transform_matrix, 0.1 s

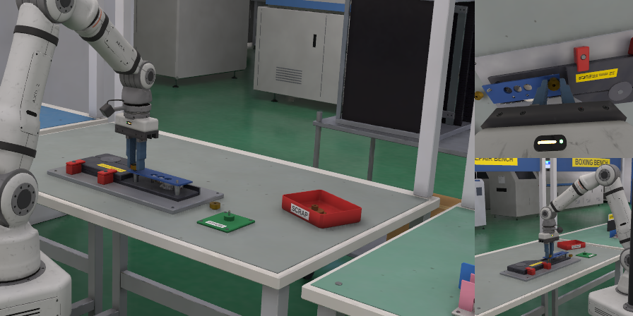R 470 201 68, 0 0 -100, -20 98 0, 23. Camera -448 -1467 592, 57 78 -25, 81 -58 5
matrix: -0.979 -0.204 -0.002 0.470 -0.204 0.979 -0.001 0.201 0.002 0.000 -1.000 0.068; gripper: 0.023

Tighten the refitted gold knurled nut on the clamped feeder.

matrix: -0.950 0.313 0.001 0.470 0.313 0.950 -0.007 0.201 -0.004 -0.006 -1.000 0.068; gripper: 0.012
